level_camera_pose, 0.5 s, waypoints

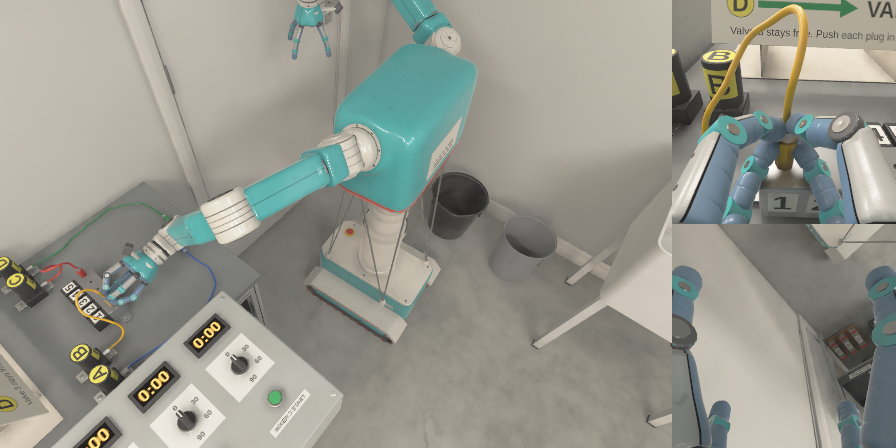R -55 708 1172, 0 100 0, -56 0 -83, 126, tips 0 -73 123, 72 0 123, 0 72 123, -72 0 123. L -501 905 416, -62 14 -78, -59 -73 34, 11, tips 0 11 122, 7 0 120, 0 -13 122, -17 0 122. Base. Camera 982, 3 82 58, 100 -4 0
R486677543500600500444500417126t500500500i500500500m500500500r500500500 L375726354438514422441427534011t500500500i500500500m500500500r500500500 B500500500

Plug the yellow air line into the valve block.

L375726354439515422440427534000t500493495i492500494m500513493r516500492
